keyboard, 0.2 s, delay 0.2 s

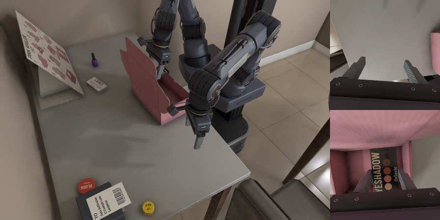R -42 663 823, -22 97 -15, -56 0 83, 57. L 100 669 501, -5 100 -1, -23 0 97, 88. Base. Camera 800, 1 74 67, 100 -1 0

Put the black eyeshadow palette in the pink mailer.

R> f18 x11
